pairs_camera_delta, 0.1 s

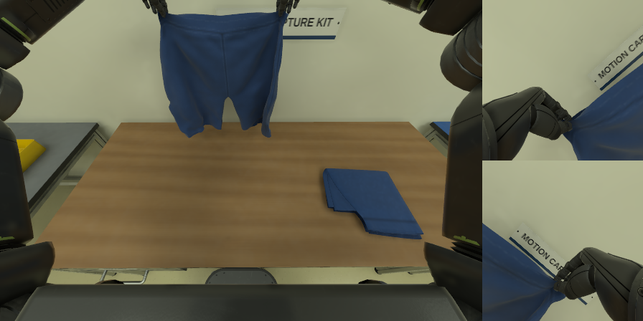R 109 -415 441, 0 17 98, 0 -98 17, 0, tips 12 34 104, 18 43 106, 2 40 106, -10 38 102, -24 40 92. L -216 -415 442, 0 18 98, 0 98 -18, 0, tips 13 -33 104, 19 -44 106, 4 -41 107, -11 -38 103, -24 -40 92. Base. Head 0 52. Camera 1440, 0 -62 -79

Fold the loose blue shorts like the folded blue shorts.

R: position x=+0 y=-1 z=+3 rotation rx=-0.1 ry=+0.0 rz=+0.0 grip=+1 thumb thumb_x=+5 thumb_y=+30 thumb_z=-17 index index_x=-3 index_y=-19 index_z=-9 middle middle_x=+3 middle_y=-9 middle_z=-6 ring ring_x=+0 ring_y=+0 ring_z=+0 little little_x=+0 little_y=+0 little_z=+0 | L: position x=+0 y=-1 z=+3 rotation rx=-0.2 ry=+0.0 rz=+0.0 thumb thumb_x=+4 thumb_y=-31 thumb_z=-16 index index_x=-3 index_y=+20 index_z=-10 middle middle_x=+0 middle_y=+11 middle_z=-6 ring ring_x=+0 ring_y=+0 ring_z=+0 little little_x=+0 little_y=+0 little_z=+0 | base forward=+0 left=+0 turn_left=+0.0 | head pan=-0.1 tilt=+0.0
